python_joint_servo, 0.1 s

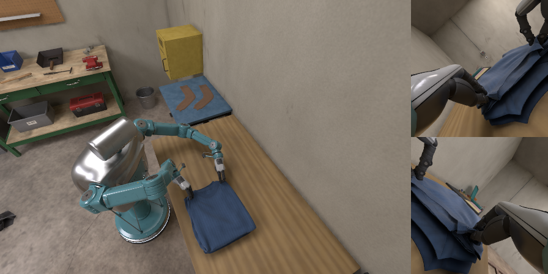R joints 123 -12 -123 105 67 -115 153, 508 -50 877, 44 -37 -82, 63 -53 57, 0, tips 16 36 125, 21 50 125, 4 49 126. L joints 72 33 -52 76 110 -43 -54, 663 83 877, 24 -52 -82, -35 74 -57, 0, tips 16 -37 126, 21 -50 126, 4 -45 125. Torso joints 179. Base. Camera 704 -497 1924, -15 65 -75, 98 20 -2
right.servo_j([2.141, -0.218, -2.149, 1.835, 1.171, -2.011, 2.676])
right.gripper.move(0.000)
right.move_thumb(0.016, 0.036, 0.125)
right.move_index(0.021, 0.050, 0.125)
right.move_middle(0.004, 0.049, 0.126)
left.servo_j([1.254, 0.583, -0.913, 1.322, 1.919, -0.756, -0.935])
left.gripper.move(0.000)
left.move_thumb(0.016, -0.037, 0.126)
left.move_index(0.021, -0.050, 0.126)
left.move_middle(0.004, -0.045, 0.125)
torso.move(0.179)
base.move(0.000, 0.000, 0.000)

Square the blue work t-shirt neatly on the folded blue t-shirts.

right.servo_j([2.138, -0.225, -2.142, 1.834, 1.178, -2.019, 2.680])
right.move_thumb(0.020, 0.077, 0.103)
right.move_index(0.018, 0.023, 0.111)
right.move_middle(0.005, 0.033, 0.117)
left.servo_j([1.249, 0.594, -0.909, 1.332, 1.922, -0.758, -0.936])
left.gripper.move(0.001)
left.move_thumb(0.021, -0.081, 0.102)
left.move_index(0.018, -0.022, 0.110)
left.move_middle(0.005, -0.033, 0.117)
